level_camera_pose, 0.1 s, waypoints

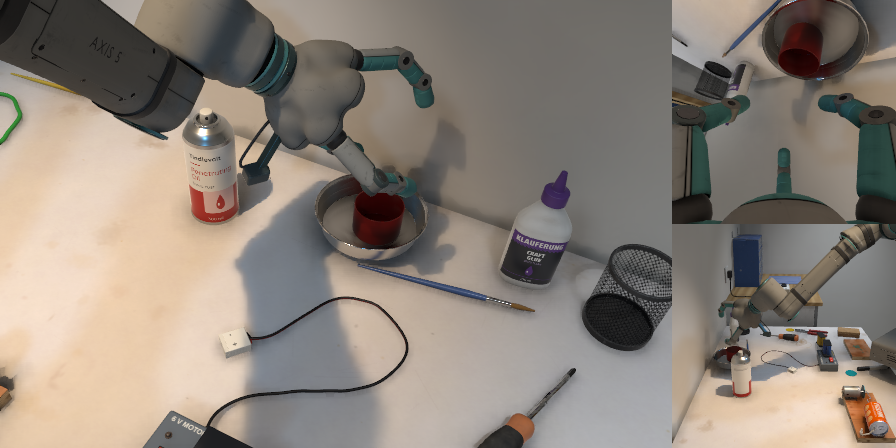R 93 444 604, 72 64 26, -18 -19 97, 106, tips 0 -63 178, 54 32 178, -54 31 179. Camera 601, 4 69 72, 100 -6 0
R523611401572564526482481597106t500500500i500500500m500500500

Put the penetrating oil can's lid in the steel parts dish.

R519601398572564525482482597107t500499500
